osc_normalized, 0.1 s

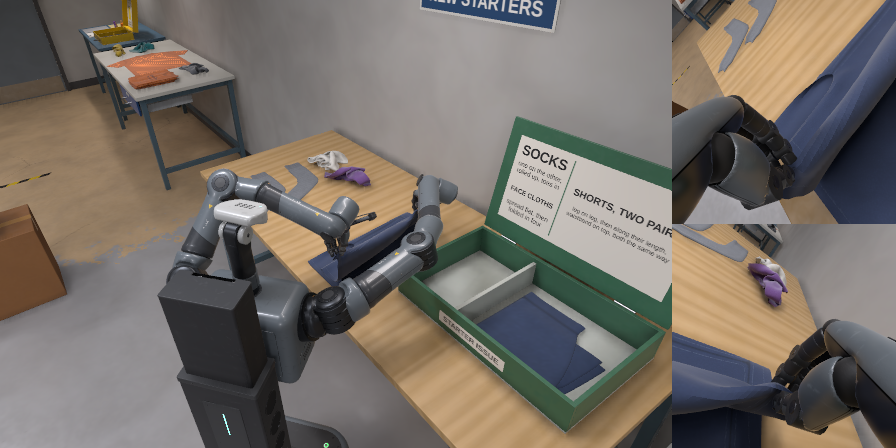R 773 -333 100, 20 14 -97, 80 54 25, 0, tips 15 44 121, 25 59 125, 6 59 125, -13 53 121. L 394 -142 159, -9 -7 -99, -76 -64 11, 0, tips 17 -46 120, 25 -59 124, 6 -58 124, -13 -52 121. Base. Camera -734 -531 1076, 78 28 -56, 29 -95 -6

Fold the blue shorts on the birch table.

[-0.016, -0.019, -0.029, -0.014, 0.000, 0.013, 1.00, 0.000, 0.000, 0.000, 0.000, 0.000, 0.000, 0.000, 0.000, 0.000, 0.000, 0.000, 0.000, -0.026, -0.029, -0.054, 0.010, -0.011, 0.001, 1.00, 0.000, 0.000, 0.000, 0.000, 0.000, 0.000, 0.000, 0.000, 0.000, 0.000, 0.000, 0.000, 0.000, 0.000, 0.000]
